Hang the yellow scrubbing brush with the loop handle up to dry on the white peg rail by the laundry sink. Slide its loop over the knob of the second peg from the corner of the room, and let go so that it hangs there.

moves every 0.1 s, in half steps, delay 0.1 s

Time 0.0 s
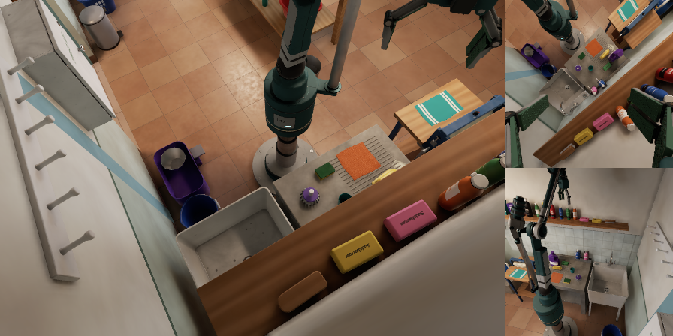C566 R586639378500600500596500473164e537656494

hold
R500504500
R500510500e500510500
R500520500e500524497
R500530500e500534497
R500540500e500538500
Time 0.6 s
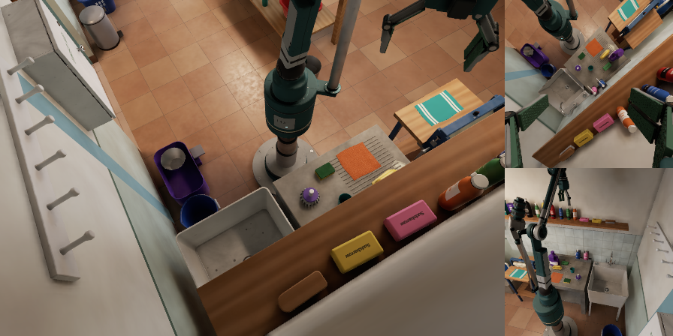C566 R586643378500600500596500473164e537659494

R500548500e498540507
R500552500e496540508
R500544500e498540504
R500538500e502540499
R500540500e500540500
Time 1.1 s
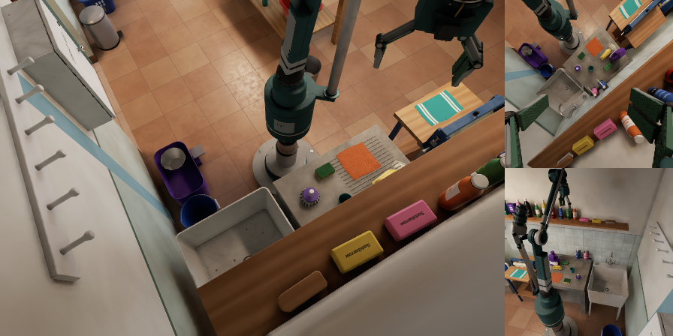C566 R586655378500600500596500473164e536669495

R498542501e500540500
R500538500e500540497
R502536499e503540495
R500540500e500540497
R500540500e502540499
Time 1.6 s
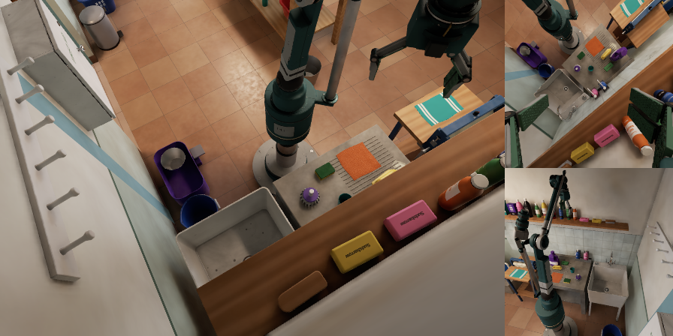C566 R586666378500600500596500473164e536680495

R500540500e502540499
R500538500e502540496
R500538500e500540497
R500540500e500540497
R500540500e500542497
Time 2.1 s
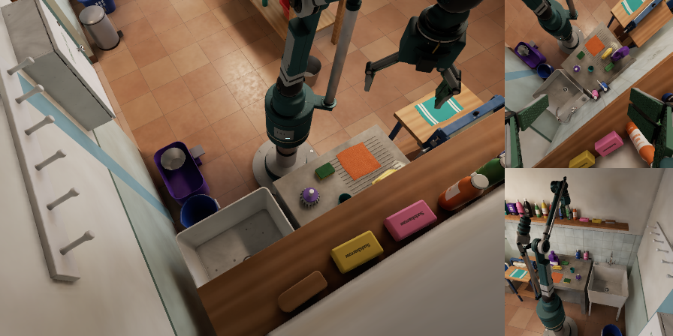C566 R586677378500600500596500473164e536691496

R500538500e502542496
R502540499e500542497
R500542500e500542500
R500542500e500542500
R500536500e502542496
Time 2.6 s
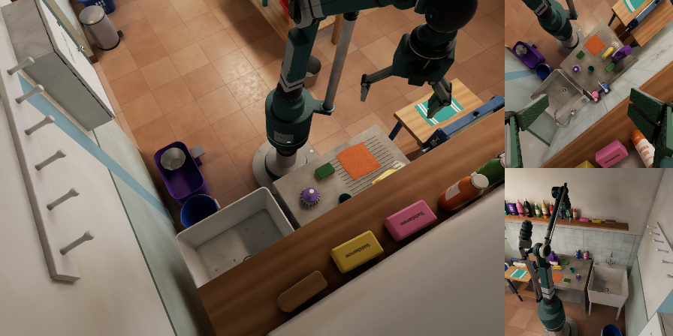C566 R586689378500600500596500473164e536703495

R500528500e505544488
R500518500e504532489
R500510500
hold
R500502500
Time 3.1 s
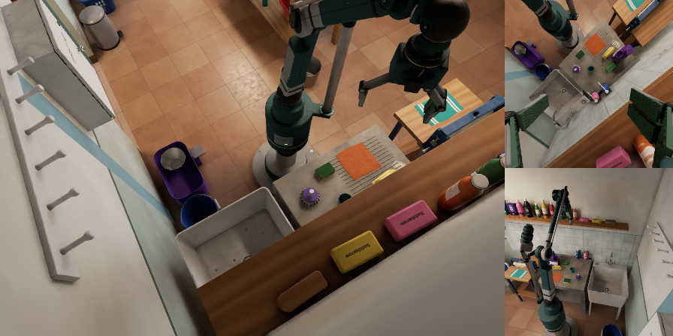C566 R586694378500600500596500473164e537712493

hold
hold
R501514504
R503530513499500498500
R505546522498502494500
R507562528496502493494
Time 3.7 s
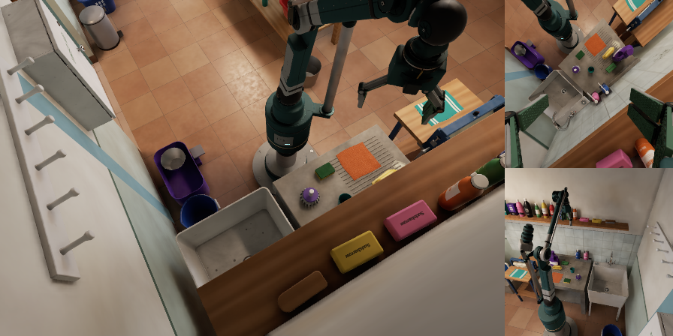C566 R586697380500600500596500473164e535711498

R510580534495504491500
R513594538494504489478
R515602540494504487500
R517608540494506484461
R516610539496506483500
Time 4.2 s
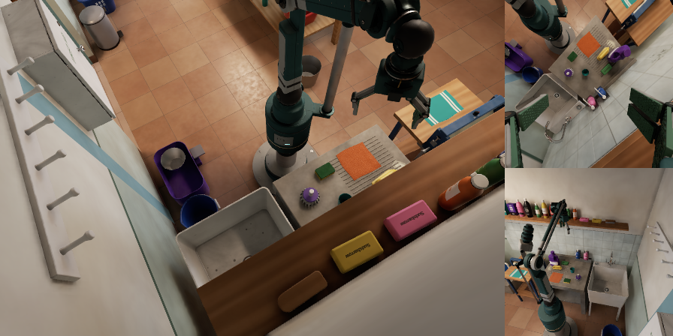C566 R589721389509599495595490470159e523709526

R516610536495506481468
R520610530495508481500
R521610529495508481479
R525612524496508480500
R525612524495510478479
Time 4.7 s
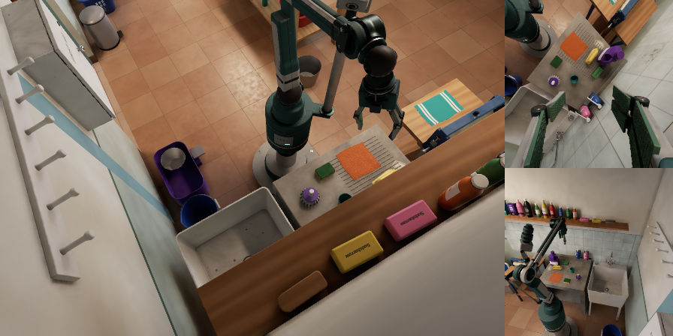C566 R594753398525596488589473464096e512713551

R528612516497510477500
R529612513498510478479
R532614507498510478500
R532612510498512478479
R531612506499512480500
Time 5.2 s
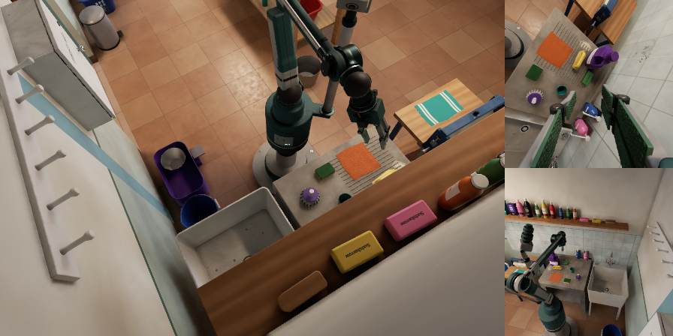C566 R602785403542589482578454458058e506717565

R530614509501512479500
R529614510501512479500
R526612512500510482500
R527612514500510482500
R526612515502512483500
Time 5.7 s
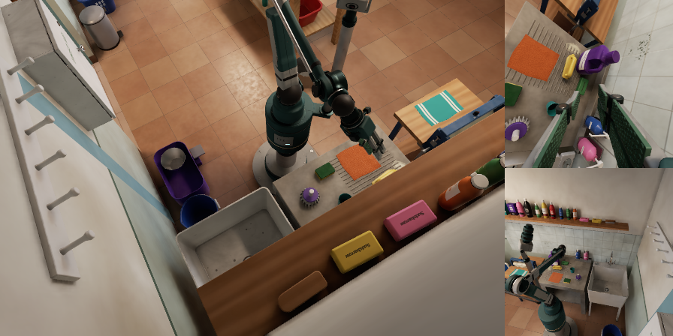C566 R611817406557578475562439450042e505718567

R524614519503512485500
R522614521503510485500
R521608519503508487500
R522604518505506491500
R523594512505506493500
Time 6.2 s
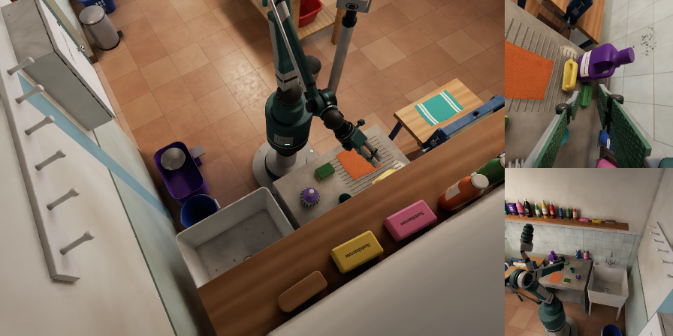C566 R617848411567567469544430444042e509714555

R522584508505504496500
R524578507504502499500
R527574498504502502500
R527564496504500502500
R522548495
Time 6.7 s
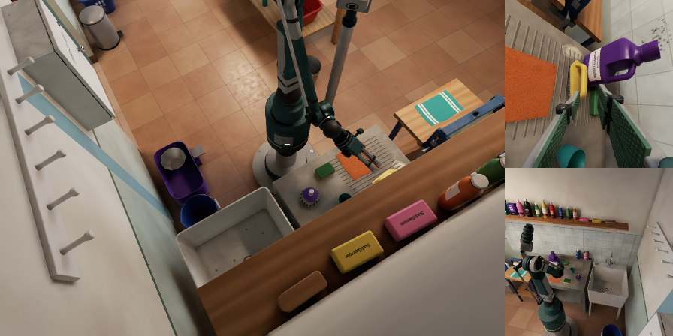C566 R624872414570562466536428441042e523709524

R515530496
R506512498
hold
hold
hold
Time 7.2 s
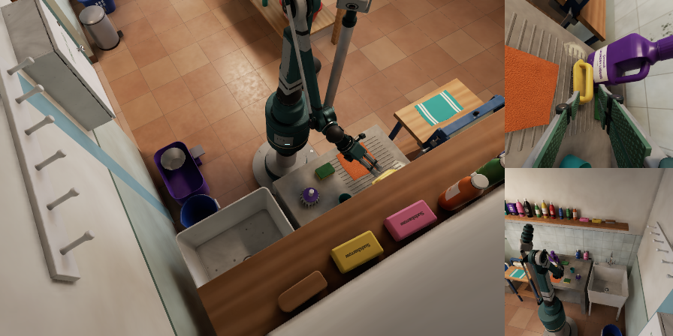C566 R627879413570563468537429440042e530709511

hold
hold
hold
R509506492
R520514486
R532524482
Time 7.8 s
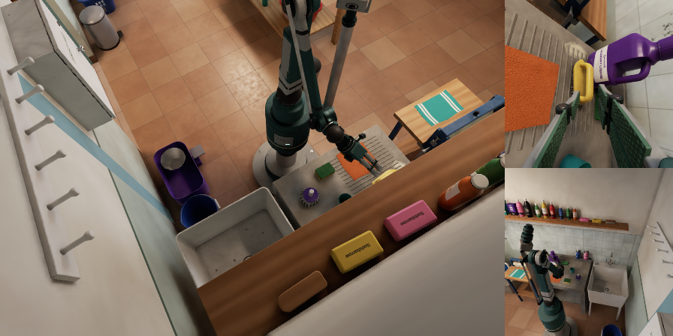C566 R628880412570564468537429440042e531709510

R539530481
R542536478
R539536481501500502500
R530528486
R521522491
